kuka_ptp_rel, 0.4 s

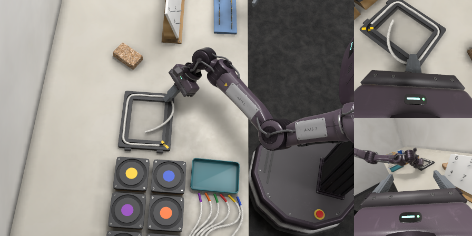R joints 40 82 -62 99 -9 55 -110, 505 -248 221, 30 94 -15, 93 -32 -17, 110. L joints 44 6 -59 61 20 -85 -108, 663 110 31, 47 46 -75, 70 -72 0, 0. Torso joints 751. Camera 477 867 1467, 8 -43 -90, -97 -26 3

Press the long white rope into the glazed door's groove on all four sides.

L: PTP_REL {A1 0.00, A2 0.31, A3 -0.40, A4 1.11, A5 0.09, A6 -0.91, A7 0.18}
L: GRIP(0.2)
